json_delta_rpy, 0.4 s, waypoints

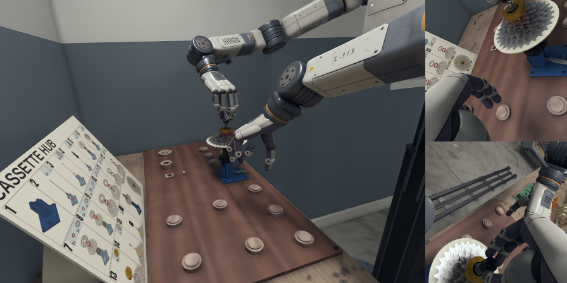R 540 15 1047, -1 1 -100, -68 73 1, 13, tips 14 30 124, 24 61 125, 6 57 126, -10 40 66, -21 39 60. L 462 178 963, 0 0 -100, -91 42 0, 61, tips 15 -8 124, 24 -85 125, 6 -85 125, -10 -40 66, -21 -39 60. Base. Camera 488 693 1210, 13 -93 -34, -99 -13 -5

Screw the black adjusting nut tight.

{"right": {"position": {"x": -1.1, "y": -0.4, "z": -0.1}, "rotation": {"roll": 0.2, "pitch": 0.3, "yaw": -45.4}, "grip": 0.00, "thumb": {"thumb_x": 1.0, "thumb_y": 8.2, "thumb_z": -2.0}, "index": {"index_x": -1.0, "index_y": -4.6, "index_z": -0.9}, "middle": {"middle_x": 0.0, "middle_y": 0.8, "middle_z": -1.8}, "ring": {"ring_x": 0.0, "ring_y": 0.0, "ring_z": -4.5}, "little": {"little_x": 0.0, "little_y": 0.0, "little_z": -3.0}}, "left": {"position": {"x": -0.3, "y": -0.6, "z": 0.3}, "rotation": {"roll": 0.1, "pitch": 0.0, "yaw": 0.0}, "thumb": {"thumb_x": 0.1, "thumb_y": 0.6, "thumb_z": 0.0}, "index": {"index_x": 0.0, "index_y": -0.2, "index_z": 0.0}, "middle": {"middle_x": -0.1, "middle_y": 0.2, "middle_z": 0.3}, "ring": {"ring_x": -0.1, "ring_y": -0.1, "ring_z": -0.7}, "little": {"little_x": 0.2, "little_y": 0.0, "little_z": 0.2}}, "base": {"forward": 0.0, "left": -0.1, "turn_left": 0.0}}
